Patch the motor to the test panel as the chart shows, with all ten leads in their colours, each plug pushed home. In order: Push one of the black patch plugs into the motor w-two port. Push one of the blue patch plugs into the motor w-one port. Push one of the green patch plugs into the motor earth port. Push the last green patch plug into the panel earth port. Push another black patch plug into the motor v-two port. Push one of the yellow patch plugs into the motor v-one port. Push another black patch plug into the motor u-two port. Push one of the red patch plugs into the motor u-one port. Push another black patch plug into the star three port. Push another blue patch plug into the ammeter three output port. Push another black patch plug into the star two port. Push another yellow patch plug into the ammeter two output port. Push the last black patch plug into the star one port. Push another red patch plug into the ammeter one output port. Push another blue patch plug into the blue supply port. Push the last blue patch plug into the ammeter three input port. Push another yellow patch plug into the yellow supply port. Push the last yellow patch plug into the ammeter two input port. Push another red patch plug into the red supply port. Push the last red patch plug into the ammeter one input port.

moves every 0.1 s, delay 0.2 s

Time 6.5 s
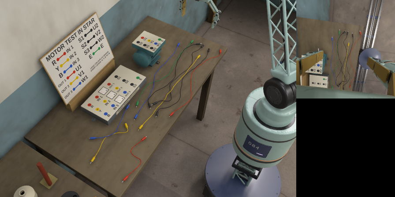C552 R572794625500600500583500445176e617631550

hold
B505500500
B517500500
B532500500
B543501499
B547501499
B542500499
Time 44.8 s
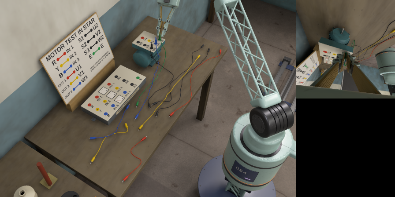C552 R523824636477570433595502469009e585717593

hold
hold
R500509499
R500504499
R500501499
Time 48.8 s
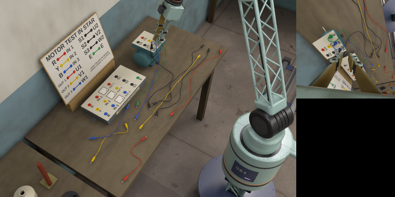C552 R516808603472596494527501404024e594658528

R492505478500520489500
R491506479499521489500
R491506479498521489500
R491509479497522489500
R490513477496525488500
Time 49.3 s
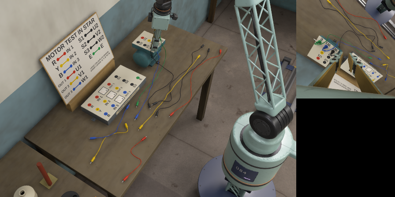C552 R512810591490599502488501401024e586658519

R489515476495527487500
R486517475492531487500
R485520474489534486500
R486522474487536487500
R486522475485536489500
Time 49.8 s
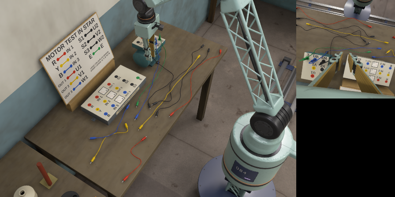C552 R505818578512599492440501420024e567668524

R488522476483536492500
R487522477482536494500
R489522478482536497500
R490522479482535499500
R491522478482534501500
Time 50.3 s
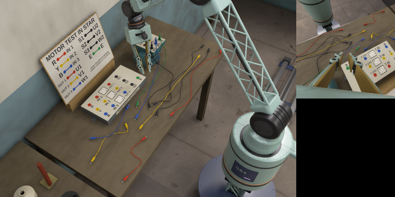C552 R498829564513589457403502474024e557683540

R490522478484531503500
R492522478487526505500
R493522478490522505500
R493522477492518504500
R492522478494513503500
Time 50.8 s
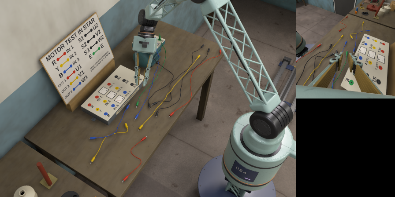C552 R493842552482574435404501528024e560689552

R493523481497509503500
R495521485499505502500
R497515491
R498510497
R500504499
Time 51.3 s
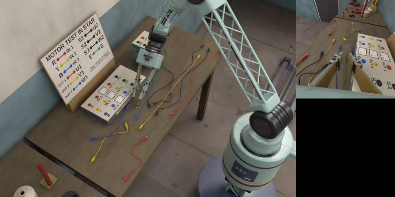C552 R490854541468568434410500544024e556694555

hold
hold
hold
hold
R500507500500500500496
R500513501500501500500
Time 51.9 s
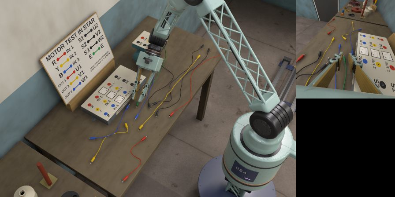C552 R489855540467568434410500544024e556694555

R500515501
R501512500
R500509500
R500505500
hold
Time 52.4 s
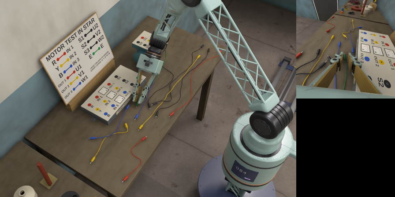C552 R489861541467567434411500545020e553699558

hold
R500501500500500500490
R500501500500500500490
R500501500500500500490
R500500499500500500487
hold
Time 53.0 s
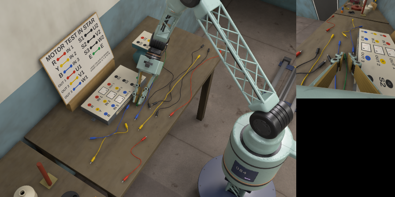C552 R489862541467567434411500545012e553699558

R500500500
hold
hold
hold
hold
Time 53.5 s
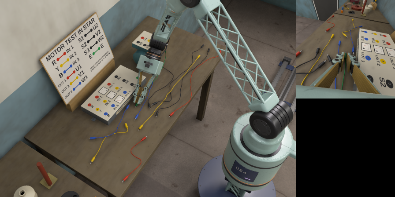C552 R489862541467567434411500545010e553699558

R500494500
R500486501501500499500
R500474503506500497500
R500466506511500494500
R500466509518501490500
R498471513524501487500
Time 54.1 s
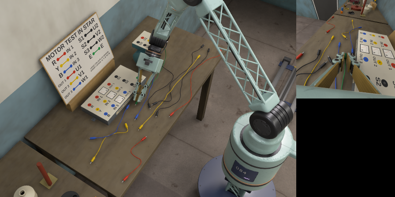C552 R489854542468571438411500546010e558689549

R498476514525501487500
R497483514524501487500
R497490514522502488500
R496492514522502488500
R497493514522501488500
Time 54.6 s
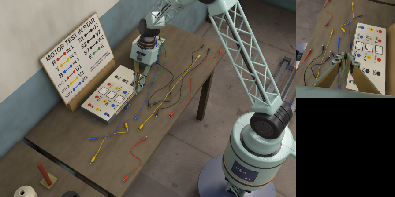C552 R489841548485595471412501548010e562671524

R496495513522501488500
R496497513522501488500
R496498513522501488500
R496500513523501487500
R495501514524501486500
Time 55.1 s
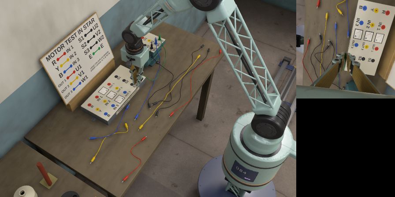C552 R488838556506600508414501551010e554670509

R495502516525501486500
R496504522526502485500
R496506525525502485500
R496510525519500489500
R499511521512499494500
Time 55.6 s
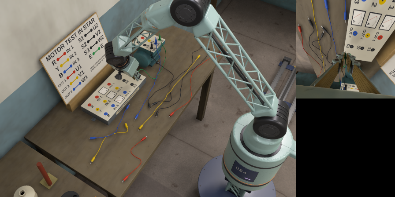C552 R486839565530584545416501554010e534683501

R501511513
R500509504
R500505500
R500502500500500500500
hold
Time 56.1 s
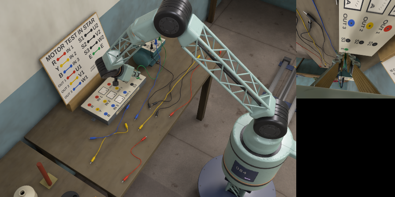C552 R486844572537574556416500554010e526690502

hold
hold
R500500499503500504500
R500501499506500506500
R500502499505500505500
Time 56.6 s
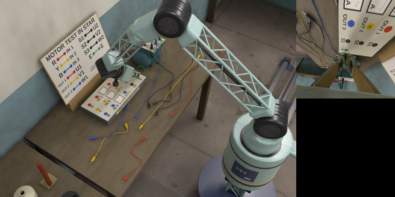C552 R486844573536574557416499555010e527690501

R500505499
R500505500
R500505500
R500504500
R500504500
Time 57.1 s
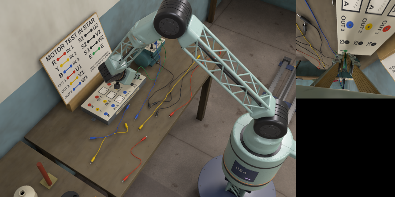C552 R486846572532573561417492554010e526690500

R500507500
R500510500
R500512500
R500513500
R500517501
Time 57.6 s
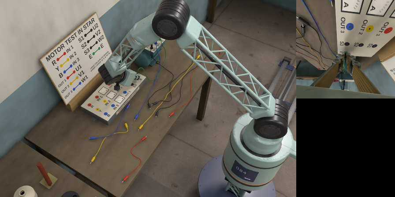C552 R486848572533572561417491555010e524692500

R500519501
hold
R501513501
R501505501
R501498501
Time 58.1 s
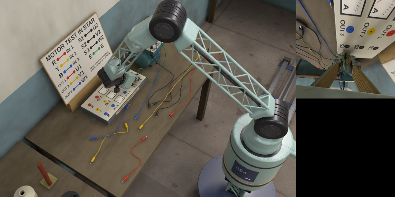C552 R486850572534570562417492554010e522694500

R501496501
R500496501
hold
hold
R500500500500500500500
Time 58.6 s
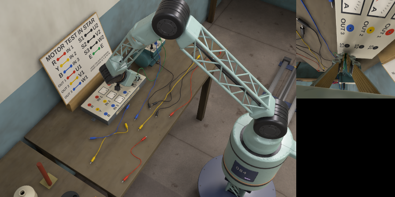C552 R486850572532574559417492555010e525692501

hold
hold
hold
R500500500500500500514
hold
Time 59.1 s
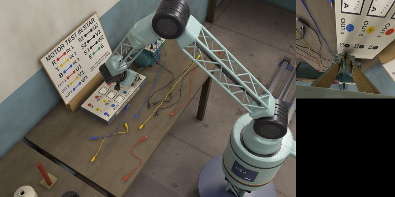C552 R486850572532574559417492555010e525692501

hold
hold
R500498498501500500500
R497492495502499499500
R494484490502499499500
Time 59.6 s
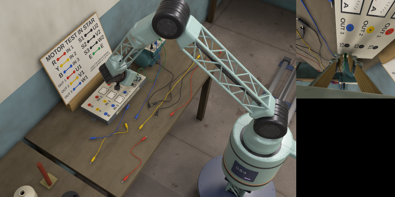C552 R486850572532574559417492555024e525692501

R492475484
R495468485500498499500
R505467497499495497500
R518468510498491495500
R528470519497488493500
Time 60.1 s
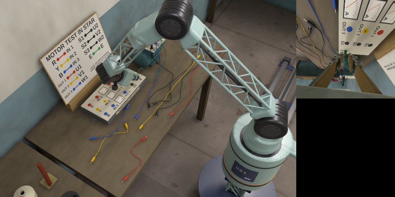C552 R483838566531573562415492552024e531684495

R532470522497485490500
R534472524497483487500
R536473523497481485500
R537474524497479482500
R538475525496477478500
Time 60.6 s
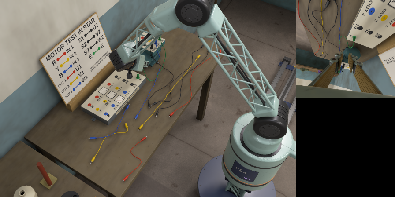C552 R499822577525572565404511526024e551669497

R539478527496477475500
R540484528495477474500
R540495530494477472500
R540504531493478471500
R539511530492479470500
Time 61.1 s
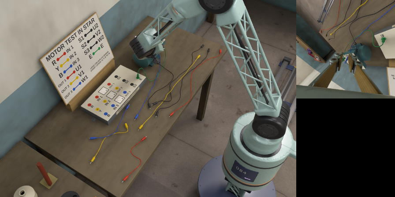C552 R521810591524568569416550480024e567660502

R538514530492479470500
R537517530491478470500
R535518530490478471500
R534519530489479471500
R533521530488479471500
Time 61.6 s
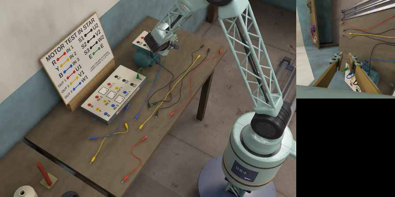C552 R542817608531565569469576442024e569663514

R532523530487478471500
R531522529487478472500
R529524530486479473500
R529524529486481473500
R529524530486483475500
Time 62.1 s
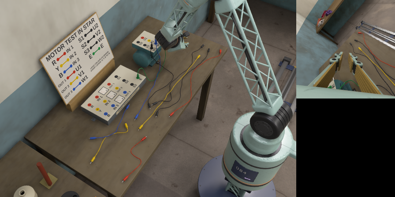C552 R559828623537564567535557426024e569671531

R529525529486485477500
R529525529487488481500
R529526529489490485500
R530527527492492488500
R527526524495493492500
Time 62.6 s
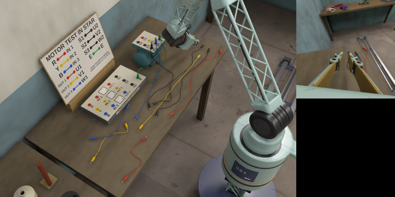C552 R575841639546565561571514431024e570682550

R522524519497495495500
R516520513
R508516508500499500500
R503510503
hold
